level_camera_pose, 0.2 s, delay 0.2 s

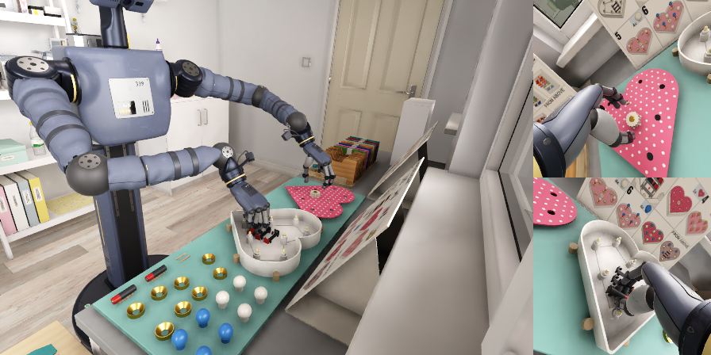R -6 456 719, 1 100 1, 83 -1 -55, 8, tips 14 35 124, 23 58 125, 6 59 124, -11 42 57, -22 42 51. L 198 410 959, 0 100 0, -84 0 55, 56, tips 15 -11 124, 24 -82 125, 6 -83 125, -10 -40 66, -22 -39 60. Base. Camera 489, 2 39 92, 100 -6 0
R498614430501600501583499445008t500500500i500500500m500500500r500500500l500500500 L549602490500600500416500555056t500500500i500500500m500500500r500500500l500500500 B500500500

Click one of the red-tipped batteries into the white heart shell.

R498614430500600501583500445000t504521493i498489496m500491497 L550603489500600500416500555056r500499500l500500501
